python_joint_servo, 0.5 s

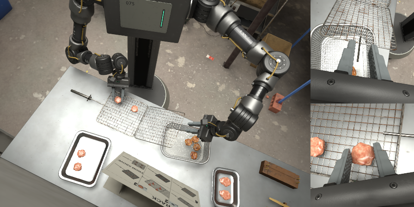R joints 8 18 -49 131 -63 -104 -69, 356 -99 41, 64 3 -77, 4 -100 0, 37. L joints 94 47 -108 84 -57 43 -153, 528 266 187, -20 -64 -74, -95 31 0, 23. Torso joints 782. Base. Camera 876 32 1137, -43 6 -90, -8 99 11
right.servo_j([0.140, 0.309, -0.854, 2.295, -1.100, -1.814, -1.212])
right.gripper.move(0.037)
left.servo_j([1.633, 0.821, -1.888, 1.472, -0.994, 0.746, -2.668])
left.gripper.move(0.023)
torso.move(0.782)
base.move(0.000, 0.000, 0.000)

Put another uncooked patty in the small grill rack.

right.servo_j([0.189, 0.335, -0.930, 2.240, -1.193, -1.793, -1.035])
right.gripper.move(0.044)
left.servo_j([1.633, 0.820, -1.888, 1.471, -0.994, 0.747, -2.668])
